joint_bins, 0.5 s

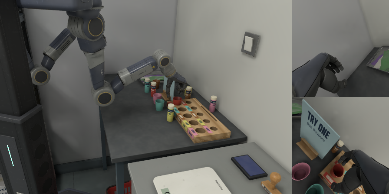R joints 27 15 28 101 3 -78 -12, 384 -515 952, 3 3 -100, 73 -68 0, 60, tips 15 9 124, 23 84 125, 6 84 126, -10 40 66, -21 39 60. L joints -37 30 5 98 -23 -68 31, 568 -44 1111, 41 -21 -89, -91 -3 -41, 28, tips 15 -25 125, 21 -68 126, 4 -68 125, -12 -69 121, -27 -71 109. Torso joints 695. Base. Camera -696 -636 1451, 87 22 -44, 26 -97 3

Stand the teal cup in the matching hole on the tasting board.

91 87 107 162 70 124 222 159 128 128 128 128 128 128 128 128 128 128 128 128 128 128 128 128 129 128 127 128 128 128 75 128 128 128 128 128 128 128 128 128 128 128 128 128 128 128 128 128 128 128
